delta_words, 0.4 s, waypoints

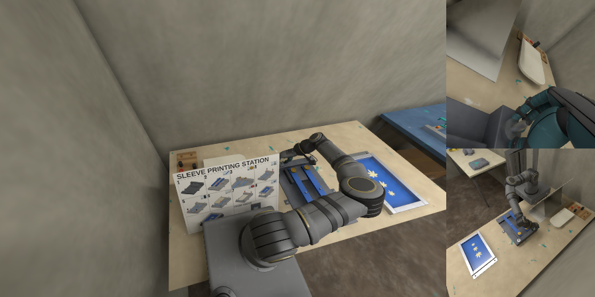R 318 677 458, -1 100 0, -98 -1 19, 15, tips 6 24 103, 19 53 105, 4 50 104. Base. Camera 737, 0 77 64, 100 0 0

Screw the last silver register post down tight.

R near 1 cw 6 close 15t519539477i497474487m500489494 B500500500
